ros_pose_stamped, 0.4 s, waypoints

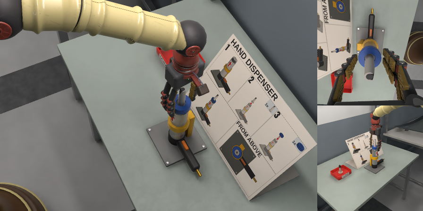R 643 -472 997, 0 0 -100, -96 29 0, 68. Camera 96 -819 2041, 41 32 -86, 65 -76 2
pose: {position: {x: 0.6434, y: -0.4717, z: 0.9972}, orientation: {x: 0.598, y: -0.802, z: 0.001, w: 0.002}}
gripper: {position: 0.0683}

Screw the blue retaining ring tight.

pose: {position: {x: 0.6437, y: -0.4716, z: 0.9980}, orientation: {x: 0.760, y: -0.650, z: 0.000, w: 0.002}}
gripper: {position: 0.0284}
